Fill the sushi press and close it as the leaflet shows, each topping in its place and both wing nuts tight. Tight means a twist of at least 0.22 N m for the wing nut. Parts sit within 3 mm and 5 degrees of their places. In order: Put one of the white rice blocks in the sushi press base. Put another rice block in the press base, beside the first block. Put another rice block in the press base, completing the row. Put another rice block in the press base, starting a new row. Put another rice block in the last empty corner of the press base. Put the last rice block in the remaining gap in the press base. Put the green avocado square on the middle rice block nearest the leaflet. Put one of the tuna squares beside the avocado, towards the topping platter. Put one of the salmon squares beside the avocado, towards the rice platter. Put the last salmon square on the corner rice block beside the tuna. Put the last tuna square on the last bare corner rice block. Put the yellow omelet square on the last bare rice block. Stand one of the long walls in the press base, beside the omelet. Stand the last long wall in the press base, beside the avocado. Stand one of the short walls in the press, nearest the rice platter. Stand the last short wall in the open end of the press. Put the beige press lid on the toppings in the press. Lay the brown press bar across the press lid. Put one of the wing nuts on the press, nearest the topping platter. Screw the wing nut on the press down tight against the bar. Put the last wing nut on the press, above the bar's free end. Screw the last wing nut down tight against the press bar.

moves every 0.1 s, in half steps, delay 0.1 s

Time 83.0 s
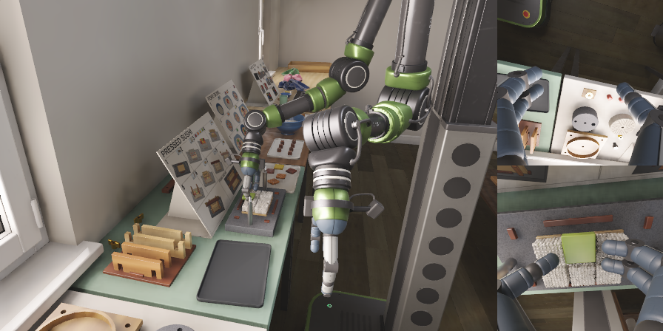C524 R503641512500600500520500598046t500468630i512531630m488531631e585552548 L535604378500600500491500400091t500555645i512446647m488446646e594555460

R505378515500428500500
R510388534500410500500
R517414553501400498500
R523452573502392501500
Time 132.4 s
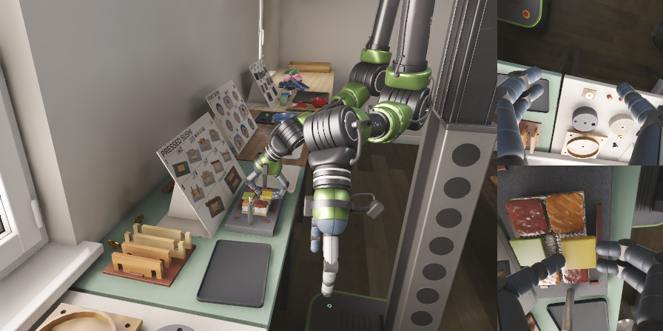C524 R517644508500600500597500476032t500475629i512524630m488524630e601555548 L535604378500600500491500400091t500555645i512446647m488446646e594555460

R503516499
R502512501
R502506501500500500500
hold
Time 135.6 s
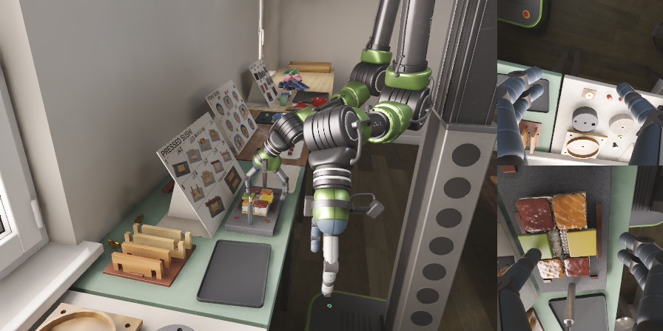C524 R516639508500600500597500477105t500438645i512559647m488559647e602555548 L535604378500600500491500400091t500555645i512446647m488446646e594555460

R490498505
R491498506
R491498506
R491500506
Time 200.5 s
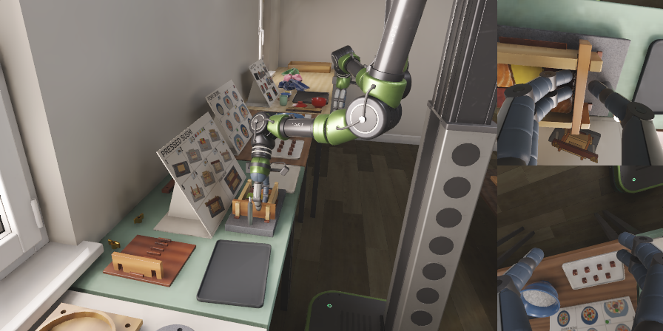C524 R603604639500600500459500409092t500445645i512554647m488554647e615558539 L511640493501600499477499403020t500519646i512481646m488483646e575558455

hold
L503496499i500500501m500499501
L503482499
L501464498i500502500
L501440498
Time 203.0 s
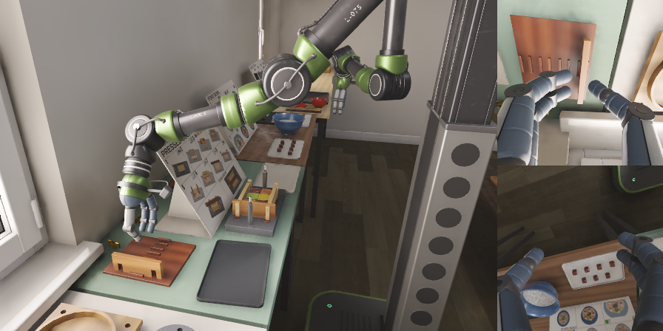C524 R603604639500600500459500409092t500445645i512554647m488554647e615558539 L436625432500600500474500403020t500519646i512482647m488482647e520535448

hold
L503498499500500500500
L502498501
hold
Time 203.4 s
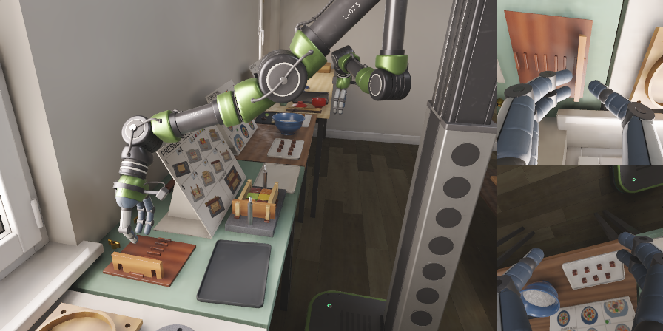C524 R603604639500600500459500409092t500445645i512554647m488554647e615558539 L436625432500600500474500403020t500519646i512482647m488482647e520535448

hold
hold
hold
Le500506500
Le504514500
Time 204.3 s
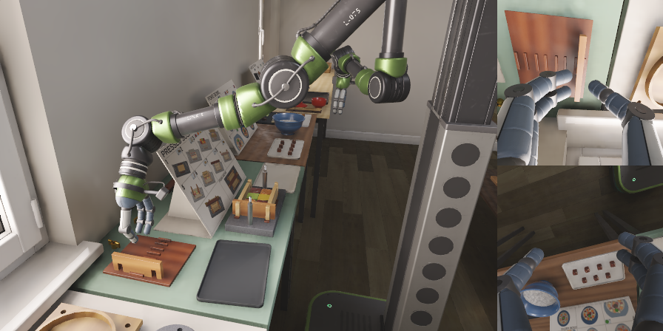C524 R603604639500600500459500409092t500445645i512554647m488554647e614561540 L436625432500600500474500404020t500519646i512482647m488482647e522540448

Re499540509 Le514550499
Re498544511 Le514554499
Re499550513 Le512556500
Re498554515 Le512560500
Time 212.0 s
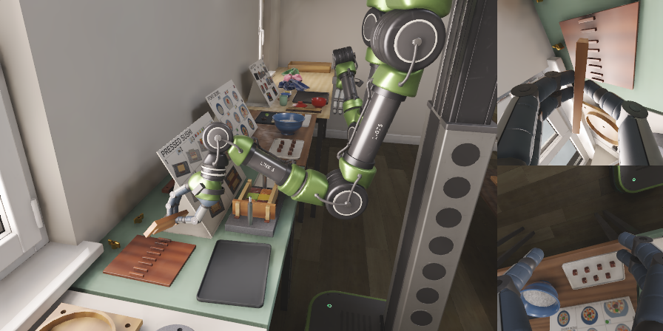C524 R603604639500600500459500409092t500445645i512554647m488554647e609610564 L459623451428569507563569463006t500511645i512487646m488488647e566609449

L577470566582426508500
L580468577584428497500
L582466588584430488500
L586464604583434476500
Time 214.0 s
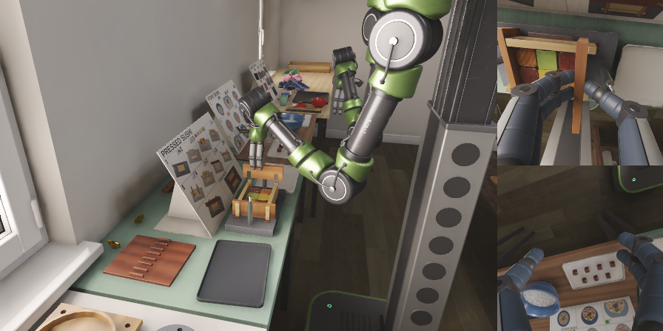C524 R603604639500600500459500409092t500445645i512554647m488554647e609610564 L510624528499600496524504597006t500511645i512487646m488488647e565607463

L501514498
hold
hold
L501500498
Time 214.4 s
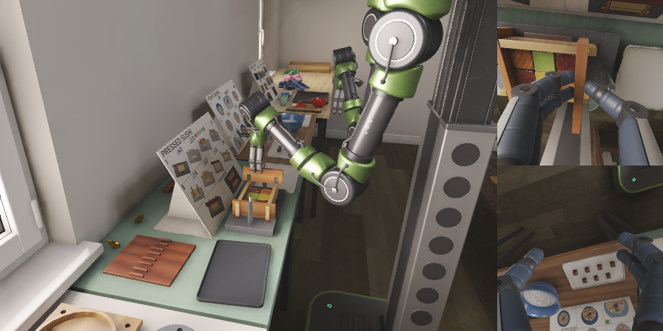C524 R603604639500600500459500409092t500445645i512554647m488554647e609610564 L510626528499600496524504597006t500511645i512488646m488488646e566607463

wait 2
L499514497504502498500
L499530497506502494500
L499538497506502494500
L499536497505502496500
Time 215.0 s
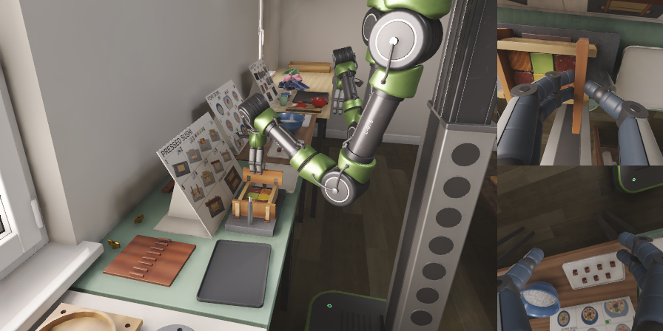C524 R603604639500600500459500409092t500445645i512554647m488554647e609610564 L510629528500600498525502597006t500511645i512488646m488488646e566608462

L501524498
hold
hold
hold
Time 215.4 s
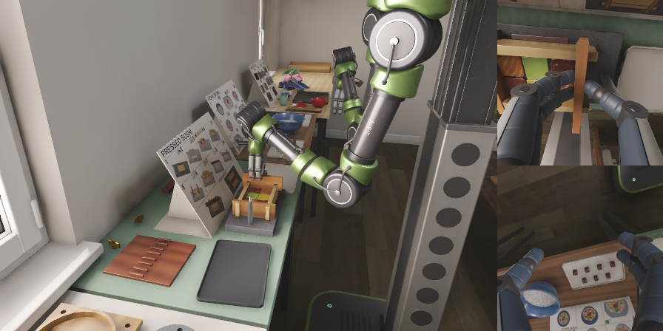C524 R603604639500600500459500409092t500445645i512554647m488554647e609610564 L510633528502600499525500597006t500511645i512488646m488488646e567608461

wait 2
L499500497
L499504497
L502506497
L502508497
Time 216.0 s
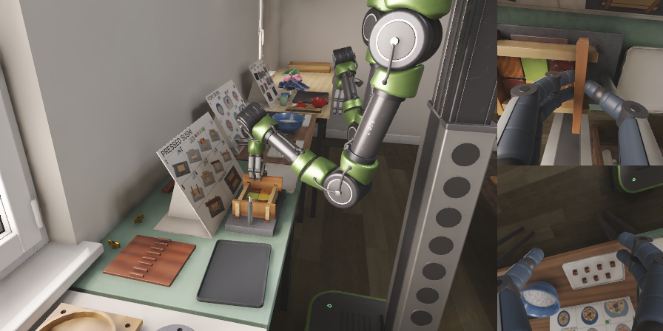C524 R603604639500600500459500409092t500445645i512554647m488554647e609610564 L510634528502600499525500597006t500511645i512488646m488488646e567608461

L501508498
L501506498
hold
hold
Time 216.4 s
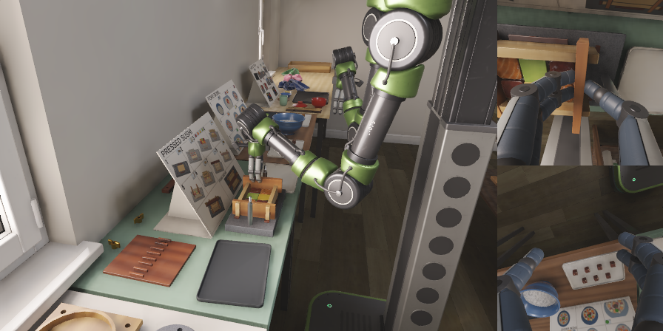C524 R603604639500600500459500409092t500445645i512554647m488554647e609610564 L510635528502600499525500597006t500511645i512488646m488488646e568608460

hold
L501510498
L503522499
L501528498
L501524498
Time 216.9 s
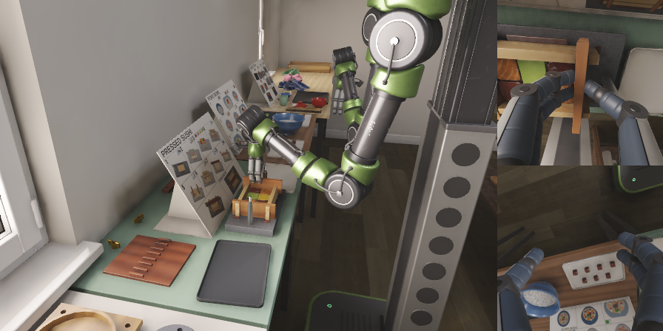C524 R603604639500600500459500409092t500445645i512554647m488554647e609610564 L510637528502600499525500597006t500511645i512488646m488488646e568608460

L501516498t500484493m500517492
hold
hold
hold
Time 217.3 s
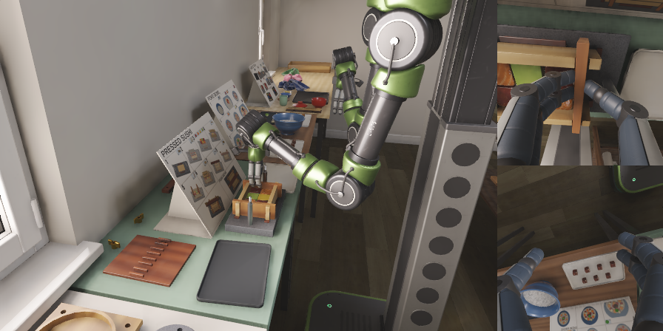C524 R603604639500600500459500409092t500445645i512554647m488554647e609610564 L510640528502600499525500597006t500512645i512488646m488489646e569608459

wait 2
Rt500497500i500503500m500503500
Rt500490501i500510501m500510501
Rt500486501i500515501m500515501
Rt500486501i500515500m500515500
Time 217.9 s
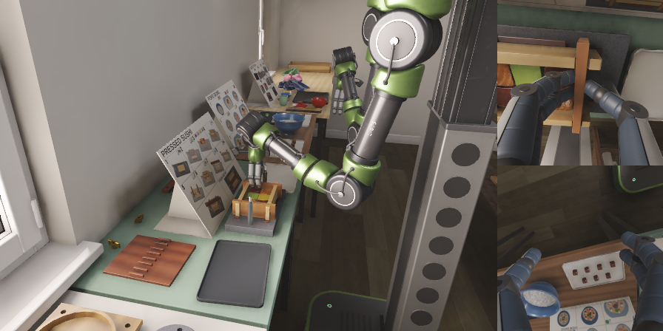C524 R603604639500600500459500409110t500436646i512563648m488563648e609610564 L510640528502600499525500597006t500512645i512488646m488489646e569608459

Rt500490500i500511499m500511499
Rt500494499
hold
hold
R476504490506514501500t500504500i500495500m500495500 Lt500488495i500511495m500513494
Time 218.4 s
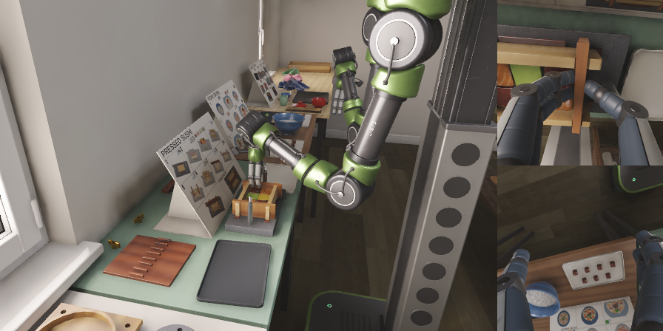C524 R603604639500600500459500409126t500425646i512574647m488574647e609610564 L510640528502600499525500597006t500512645i512488646m488489646e569608459

R448512482512532507500t500512500i500488500m500488500 Lt500496499i500504499m500505499
R411524469524554519500i500489500 Lt500501500i500499500m500499500
R384532460533572534500t500510499i500489499m500490499 L501496498t500502500i500498500m500498500
R367536454534582551500t500510499i500489499m500490499 L502482497t500503500i500497500m500497500
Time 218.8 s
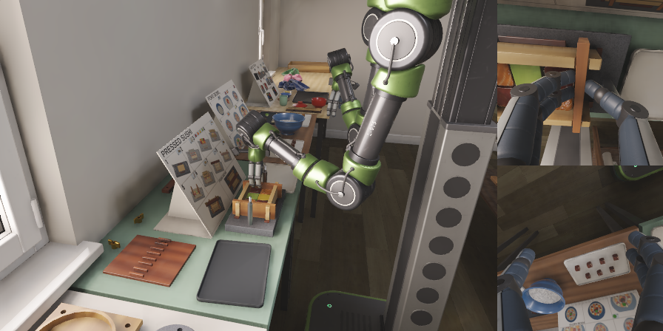C524 R594606637495600508443503418109t500436646i512563647m488563647e610610557 L510640528502600499525500597009t500514645i512487646m488487647e569608459

R359538451530586565500t500511500i500489500m500489500 L501464494502498501500t500503500i500496500m500496500
R356540452520584575500t500512500i500488500m500488500 L499452471502488501500
R353542453510582583500t500512500i500487500m500487500 L497446444500474500500t500503500i500498500m500497500
R352542452498578588500t500512500i500488500m500488500 L492448401500456500500
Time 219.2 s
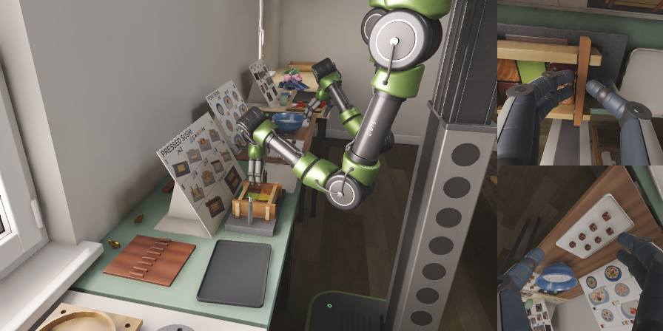C524 R570613630471590531413488452083t500449646i512549647m488550647e616610549 L509635526501600500522500598016t500517645i512483646m488484647e569609458

R349544452487574590500t500512500i500488500m500488500 L488450366500442500500
R347544451473572587500t500512500i500488500m500488500 L484452338500432500500t500501500i500499500
R344544449462568582500t500512500i500488500m500488500 L484452326499426502500
R341544450449566572500t500501500i500499500m500499500 L485452322497424501500
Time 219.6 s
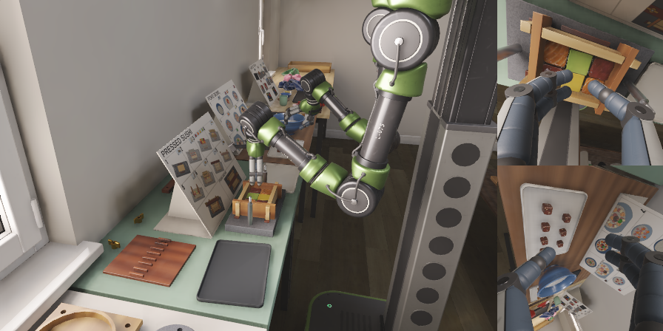C524 R545619623447573543417445490054t500464646i512535647m488535647e619610549 L507627505501600501491499600019t500519645i512482646m488482647e577610451

R337544452439564561500t500505499i500496499m500496499 L486454320497424501500
R336542454429564548500t500502500i500499500m500499500 L486454320497424501500
R336542454422564536500t500505500i500496500m500496500 L484454319497424501500
R336538454418568520500 L484454319497424501500
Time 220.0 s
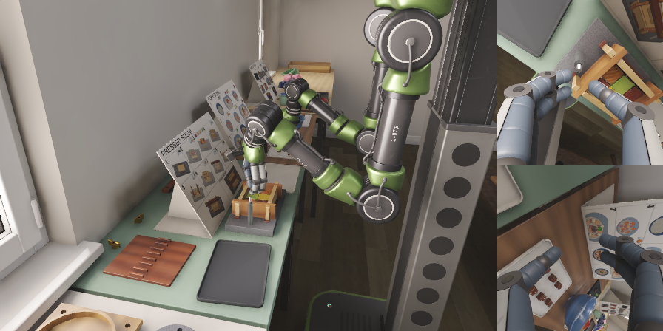C524 R519626615440567543444426538045t500469645i512531646m488531646e607610557 L505619477501600501451499587020t500519645i512482646m488482647e584610448

R335538455414570506500i500499500m500499500 L485454317497424501500
R335534455414574492500t500505499i500496500m500496500 L485454317497424501500
R337534457415576481500t500501500i500499500m500499500 L485454317497424501500
R340530459422578471500t500504499i500497500m500497500 L484454324497426501500
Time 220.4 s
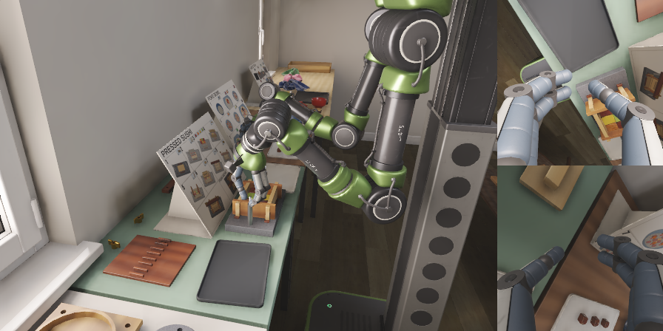C524 R493634608452582531471452583038t500473645i512527646m488528646e584605569 L502612449500600502420499560020t500519645i512482646m488482647e582610447

R350528462430578462500t500498500i500500501m500499500 L486458335497430498500
R378520470442566453500 L490466367497444498500
R409512477454550449500 L494474403497458498500
R439504484465536453500i500500499 L496482434497472501500
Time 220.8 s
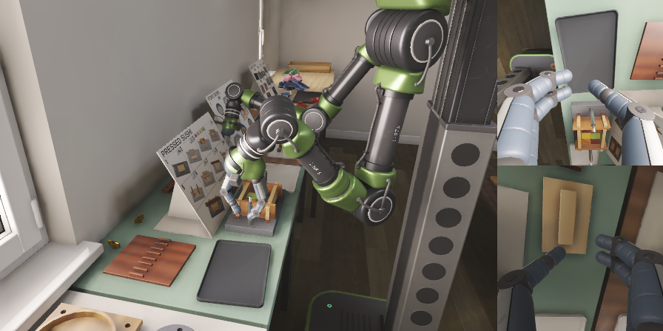C524 R471640602482598511503489599037t500472645i512527647m488527646e557590579 L499606424500600502404500528020t500519645i512482646m488482647e573610443

R467502492478522468500i500500499 L500488462
hold
R498500499 L502496492
hold
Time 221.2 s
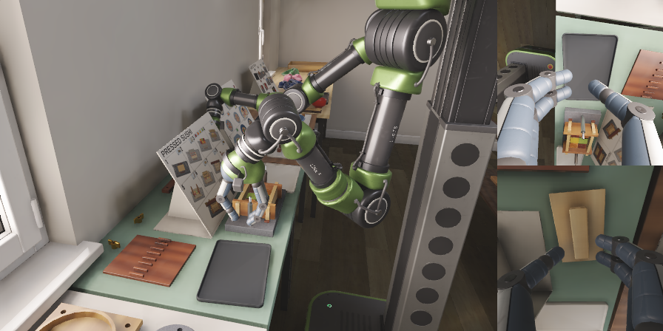C524 R466641600501600500514499599038t500472645i512527646m488527646e547579583 L499605418500600501402500519020t500519645i512482646m488482647e571609442

hold
hold
hold
hold
hold
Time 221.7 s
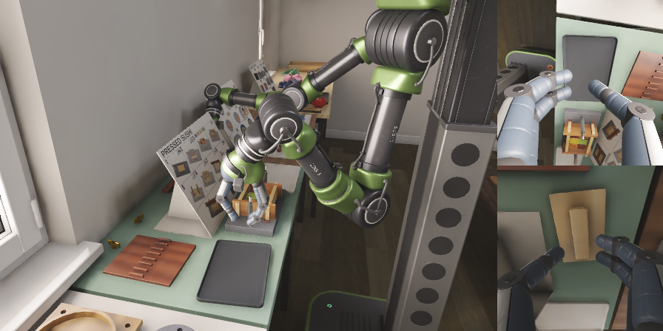C524 R466641600501600500514500599038t500472645i512527646m488527646e547579583 L499604418500600500402500519020t500519645i512482646m488482647e571609442

hold
L503498502
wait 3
R499512502
R493524503
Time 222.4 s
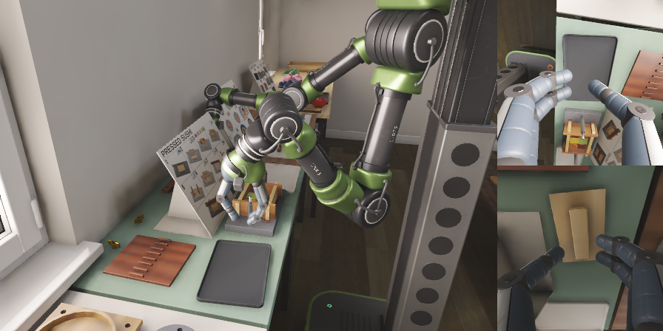C524 R465641600501600500514500599038t500472645i512527646m488527646e547579583 L499604418500600500402500519020t500519645i512482646m488482647e571609442

R495538504
R496546502499502502500
R502544501
R503536499
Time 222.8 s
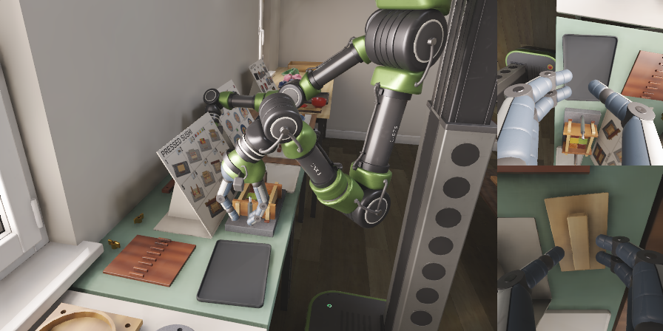C524 R464648601501600500515500599038t500472645i512527646m488527646e545576584 L499604418500600500402500519020t500519645i512482646m488482647e571609442

R503524499502500501500
hold
hold
hold
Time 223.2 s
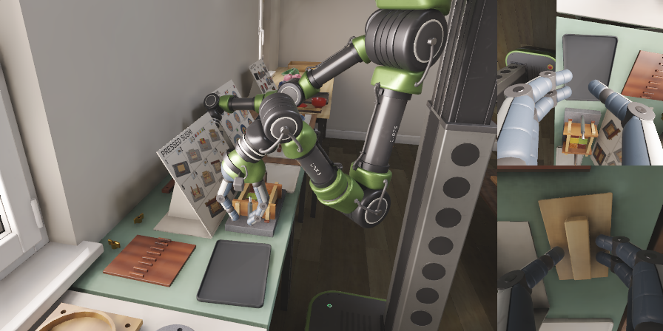C524 R464651601500600500515500599038t500472645i512527646m488527646e544575584 L499604418500600500402500519020t500519645i512482646m488482647e571609442

hold
Rt500503500i500496500m500496500
Rt500504500
Ri500496500m500496500
Rt500504500i500496500m500496500
Rt500504500i500496500m500496500
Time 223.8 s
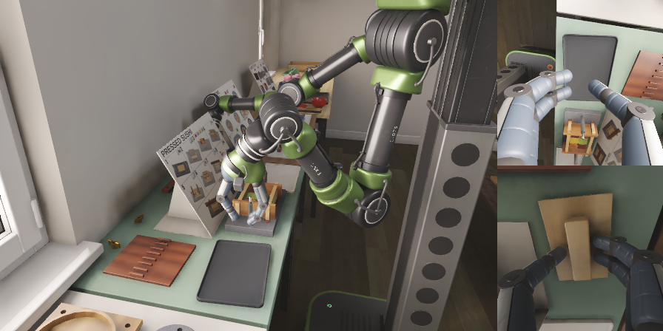C524 R464651601500600500515500599030t500475645i512523646m488523646e544575584 L499604418500600500402500519020t500519645i512482646m488482647e571609442

Ri500496500m500496500
Rt500504500i500496500m500496500
Rt500504500i500496500m500496500
Ri500496500m500495500
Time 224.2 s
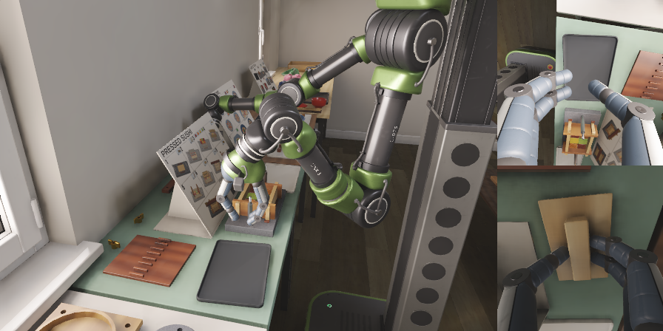C524 R464651601500600500515500599021t500480645i512518647m488518647e544575584 L499604418500600500402500519020t500519645i512482646m488482647e571609442

Ri500498499m500498499
Rt500508497i500494498m500493498
Rt500515494i500489496m500489496
R503496499t500516493i500488495m500488495
R503486499t500516493i500487495m500487495
R504474500501498503500t500515494
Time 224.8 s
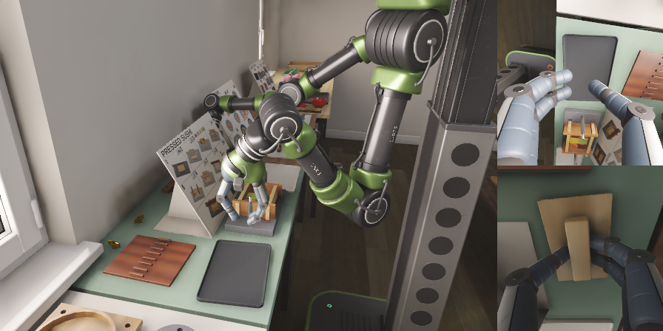C524 R464651601500600500515500599018t500482644i512517646m488517646e544576584 L499604418500600500402500519020t500519645i512482646m488482647e571609442

R516468500508488514500
R529468502516478528500
R541466502522468537500
R561456504534452544500
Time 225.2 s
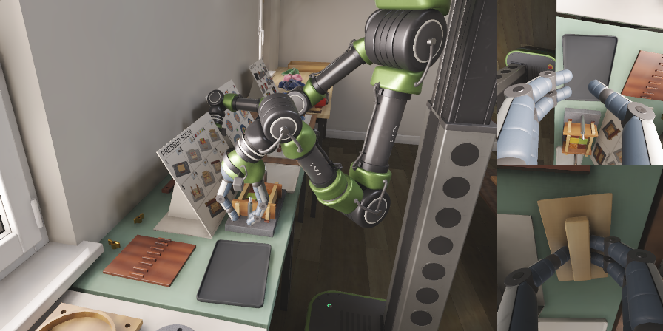C524 R467646601488599506505495600018t500482644i512517646m488517646e554586580 L499604418500600500402500519020t500519645i512482646m488482647e571609442

R581442505546434544500
R593438501557420544500
R596438496567412541500
R592444491571408534500
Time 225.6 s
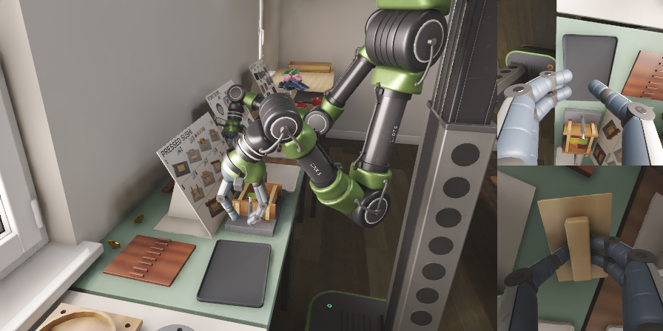C524 R479637602458588522472465589018t500482644i512517646m488517646e575601571 L499604418500600500402500519020t500519645i512482646m488482647e571609442

R588450486573408523500
R582456480573408512500 L500500500
R578462475573410503500
R572468471572410493500
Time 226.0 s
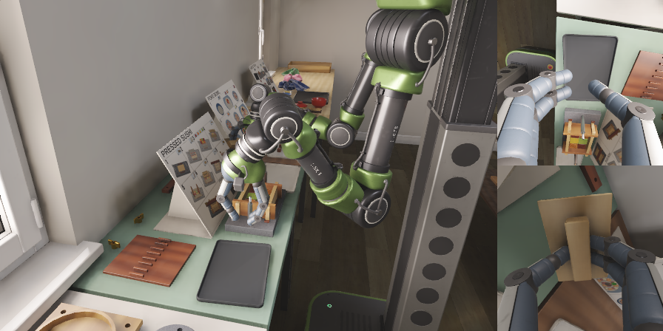C524 R492629600436572527443432546018t500482644i512517646m488517646e592608562 L499604418500600500402500519020t500519645i512482646m488482647e571609442

R569472467570414484500
R564474464567416478500
R561476462564416471500
R555476456561414465500
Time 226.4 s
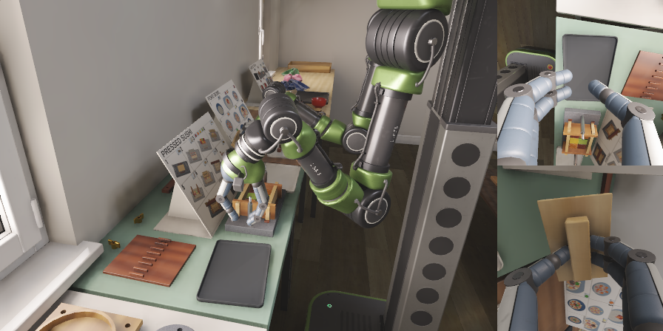C524 R502625594431569521428432487018t500482644i512517646m488517646e603610557 L499605418500600500402500519020t500519645i512482646m488482647e571609442

R552474450560414459500
R546472439556410454500
R541470429551406451500
R532468414546402451500
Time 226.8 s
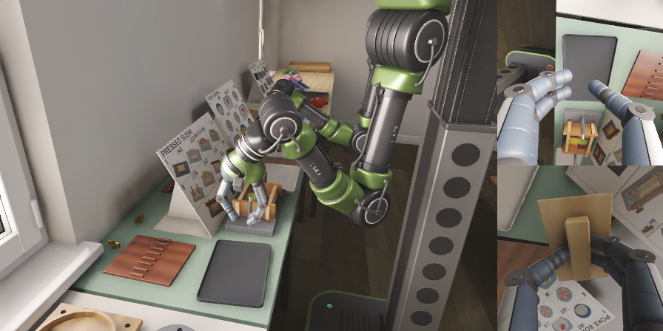C524 R509621585440579512435461435018t500482644i512517646m488517646e607610555 L499605418500600500402500519020t500519645i512482646m488482647e571609442

R523468397542398451500
R513464379535394454500
R505464365532392456500
R500462355527390456500
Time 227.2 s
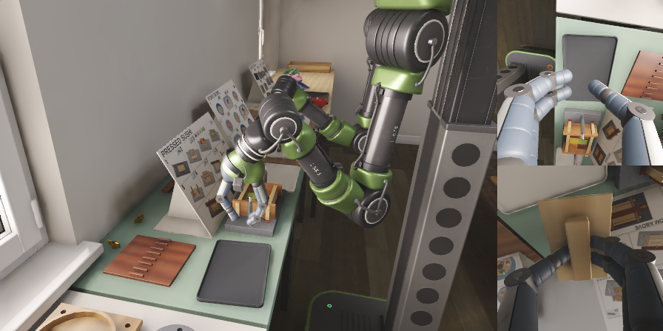C524 R512616567459591501477491403018t500482644i512517646m488517646e604610554 L499605418500600500402500519020t500519645i512482646m488482647e571609442

R497464351525388455500
R496470350523388455500
R495478351521388454500
R494500353518386459500
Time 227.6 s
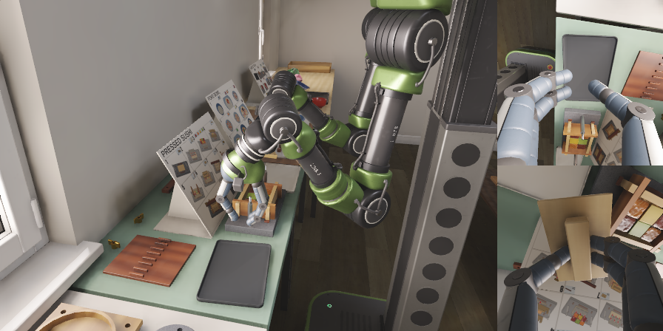C524 R512612543484599497536503407018t500482644i512517646m488517646e594608549 L499605418500600500402500519020t500519645i512482646m488482647e571609442

R493524358515384464500
R493556369510386476500
R493582381502392485500
R497588402497408493500
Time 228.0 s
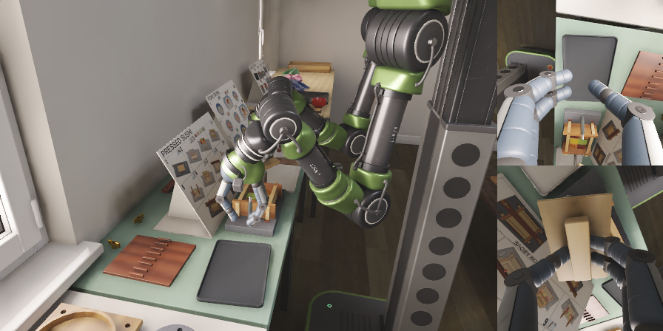C524 R511618521501600501584499446018t500482644i512517646m488517646e591607544 L499605418500600500402500519020t500519645i512482646m488482647e571609442

R498580423493428496500
R500558451494454499500
R501540475
R501524491
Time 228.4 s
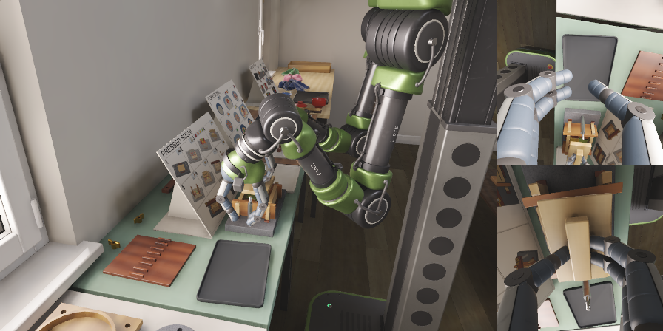C524 R510629511504600500597497475018t500482644i512517646m488517646e594608545 L499605418500600500402500519020t500519645i512482646m488482647e571609442

R501516498497496501500
hold
hold
hold
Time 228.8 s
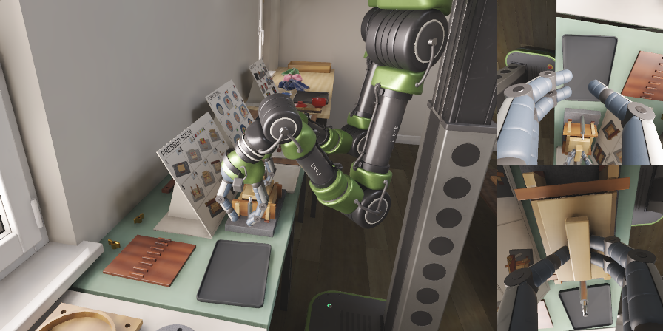C524 R510631511503600499597497477018t500482644i512517646m488517646e595608545 L499605418500600500402500519020t500519645i512482646m488482647e571609442

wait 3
Rt500514495m500486494
R503498502
hold
hold
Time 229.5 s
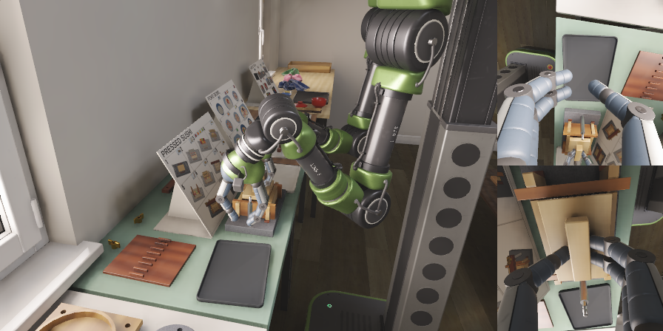C524 R510631511503600499597497477018t500482644i512517646m488517646e595608546 L499605418500600500402500519020t500519645i512482646m488482647e571609442

R502500501
R500504500502500501500
R500512500
R500522500
R502524501
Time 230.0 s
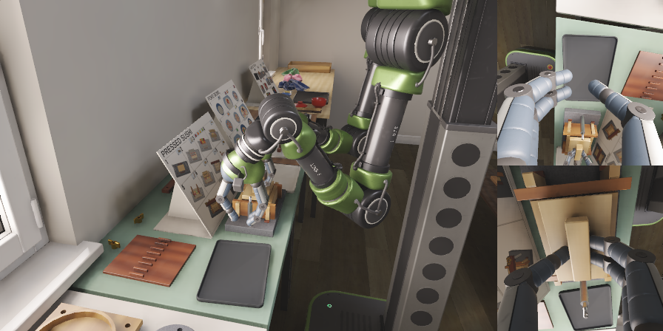C524 R510632511503600500597497477018t500482644i512517646m488517646e595609546 L499605418500600500402500519020t500519645i512482646m488482647e571609442

R502522501
hold
hold
hold
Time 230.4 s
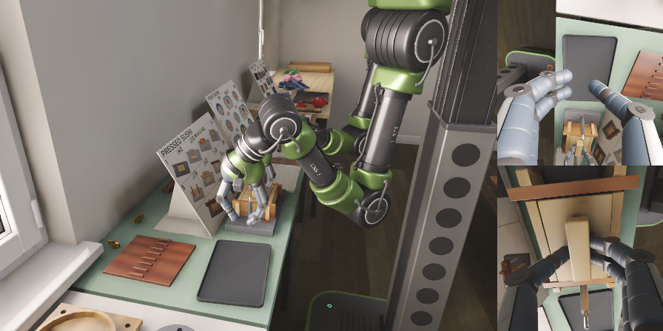C524 R510636511503600500597497477018t500482644i512517646m488517646e596609546 L499605418500600500402500519020t500519645i512482646m488482647e571609442

R502500501
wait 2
Rt500511497i500490497m500490497
Rt500504499i500497499m500496499
Rt500499500i500501500m500501500
Rt500498500i500502500m500502500
